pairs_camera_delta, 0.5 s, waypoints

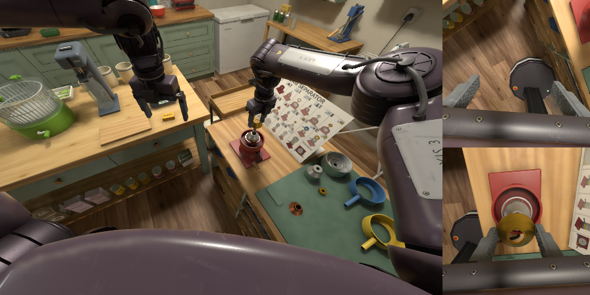R 156 -113 657, 0 58 81, 89 -38 27, 56. L -171 -102 465, 0 59 81, 99 10 -7, 110. Base. Camera 691, 0 -58 -81

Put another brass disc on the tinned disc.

R: position x=+1 y=+25 z=+34 rotation rx=+0.2 ry=-0.2 rz=+0.0 grip=-10 | L: position x=+0 y=+0 z=+0 rotation rx=-0.1 ry=+0.0 rz=+0.0 | base forward=+0 left=+0 turn_left=+0.0
